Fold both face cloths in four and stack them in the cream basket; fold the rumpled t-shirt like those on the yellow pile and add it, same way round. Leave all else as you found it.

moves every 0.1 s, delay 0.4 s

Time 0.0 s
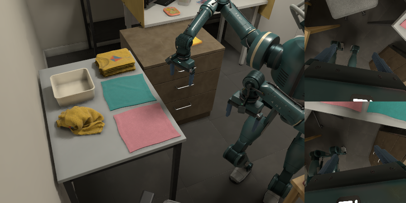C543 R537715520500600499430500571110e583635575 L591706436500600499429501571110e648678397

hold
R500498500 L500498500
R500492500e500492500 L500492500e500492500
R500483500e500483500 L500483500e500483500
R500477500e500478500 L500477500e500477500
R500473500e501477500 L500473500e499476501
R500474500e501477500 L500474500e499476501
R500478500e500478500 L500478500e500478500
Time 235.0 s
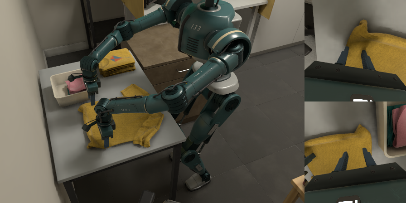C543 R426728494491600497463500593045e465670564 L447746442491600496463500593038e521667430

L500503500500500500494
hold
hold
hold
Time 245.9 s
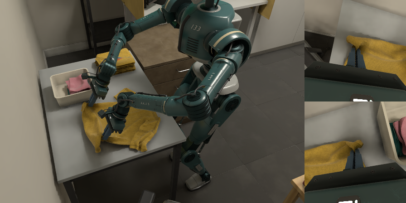C543 R423730490451585480463501593003e465678575 L448729436451585481463500593004e538659413

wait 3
R503496502 L503496501
R506491504501501501500e497493504 L507492503
R510488506 L512489504
R513488507501500500500 L514490505
R515492507 L515493506
R515497507 L516497507
R517501507 L517501507
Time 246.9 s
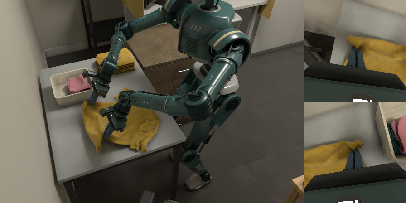C543 R425727491450584480463500593003e464677576 L450727437451585481463500593004e539658413

R518502507 L518503507
R519504508 L519504508
R519505507 L518505508e507500497
R515505506 L515507506e505500498
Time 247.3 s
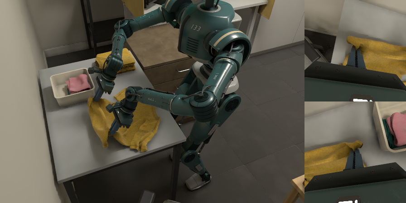C543 R433725494450585480463500593003e463676580 L458724440451585481463500593004e544657410

R510504505 L510506504
R505503503 L506504502
hold
hold
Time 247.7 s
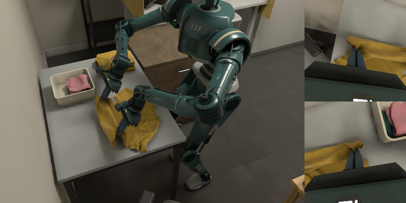C543 R439726497450585481463500593003e464678582 L465726442451585481463500593004e547657408

hold
hold
hold
hold
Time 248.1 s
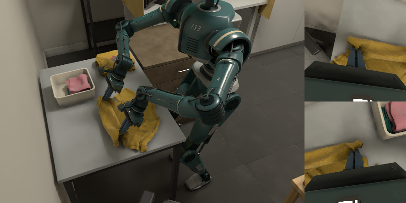C543 R441727498450585481463500593003e464679584 L467727443451585481463500593004e548658408

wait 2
R494498497 L493498497
R487497493 L486497494
R480496490 L479497491
R477497489e498493490 L476497489500499501500
R476498489e498493489 L475497488
R477499489e499494489 L476499489
